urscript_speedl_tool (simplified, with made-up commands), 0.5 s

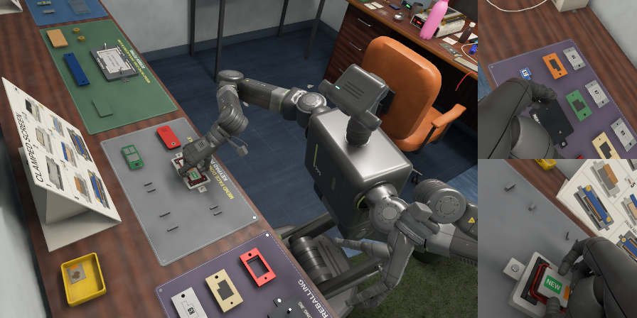R -48 867 729, -15 99 -2, -84 -14 -52, 18, tips 17 23 107, 18 69 109, 6 44 64, -10 42 57, -22 41 52. L 291 640 313, -77 63 13, -20 -42 88, 96, tips 15 12 123, 21 -106 124, 4 -106 125, -13 -107 122, -28 -104 102. Base. Camera 1746, 8 73 68, 99 -11 0

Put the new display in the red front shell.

right: speedl(in_tool([0.006, -0.005, 0.003, 0.09, 0.07, 0.00]), a=5)
right: rq_move(245)
right: set_thumb([0.000, 0.000, 0.000])
right: set_index([0.000, 0.000, 0.000])
right: set_middle([0.000, 0.000, 0.000])
right: set_ring([0.000, 0.000, 0.000])
right: set_little([0.000, 0.000, 0.000])
left: speedl(in_tool([0.000, 0.000, 0.000, 0.00, 0.00, 0.00]), a=5)
left: rq_move(0)
left: set_thumb([0.000, 0.000, 0.000])
left: set_index([0.000, 0.000, 0.000])
left: set_middle([0.000, 0.000, 0.000])
left: set_ring([0.000, 0.000, 0.000])
left: set_little([0.000, 0.000, 0.000])
set_base([0.000, 0.000, 0.000])
